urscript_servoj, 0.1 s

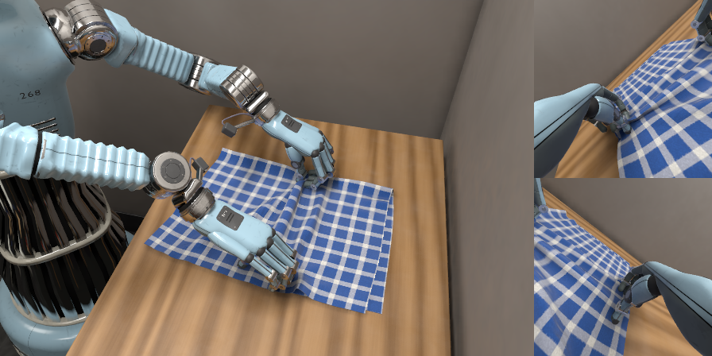R joints 114 8 -104 65 -123 35 -104, 623 286 17, 1 1 -100, 80 60 2, 55, tips 16 53 128, 25 124 127, 6 124 127, -11 125 122, -27 128 106. L joints -1 50 28 123 27 -81 41, 472 494 16, 0 0 -100, -82 -58 0, 0, tips 17 -75 126, 24 -92 127, 6 -92 126, -11 -90 123, -28 -93 106. Torso joints 234. Camera 1103 -14 752, -62 40 -67, 53 85 2
servoj([1.9881, 0.1311, -1.8126, 1.1342, -2.1509, 0.6057, -1.8183]) # right
rq_move(126) # right
set_thumb([0.016, 0.053, 0.128]) # right
set_index([0.025, 0.124, 0.127]) # right
set_middle([0.006, 0.124, 0.127]) # right
set_ring([-0.011, 0.125, 0.122]) # right
set_little([-0.027, 0.128, 0.106]) # right
servoj([-0.0103, 0.8812, 0.4815, 2.1538, 0.4698, -1.4100, 0.7207]) # left
rq_move(254) # left
set_thumb([0.017, -0.075, 0.126]) # left
set_index([0.024, -0.092, 0.127]) # left
set_middle([0.006, -0.092, 0.126]) # left
set_ring([-0.011, -0.090, 0.123]) # left
set_little([-0.028, -0.093, 0.106]) # left
set_torso([0.234])

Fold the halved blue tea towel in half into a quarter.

servoj([1.9764, 0.1230, -1.8178, 1.1262, -2.1728, 0.6019, -1.8052]) # right
rq_move(141) # right
set_thumb([0.016, 0.058, 0.128]) # right
set_index([0.025, 0.119, 0.127]) # right
set_middle([0.006, 0.119, 0.127]) # right
set_ring([-0.011, 0.120, 0.122]) # right
set_little([-0.027, 0.123, 0.106]) # right
servoj([-0.0091, 0.8794, 0.4782, 2.1476, 0.4697, -1.4076, 0.7201]) # left
rq_move(255) # left
set_thumb([0.018, -0.088, 0.122]) # left
set_index([0.022, -0.083, 0.123]) # left
set_middle([0.006, -0.087, 0.125]) # left
set_ring([-0.011, -0.091, 0.123]) # left
set_little([-0.027, -0.093, 0.106]) # left
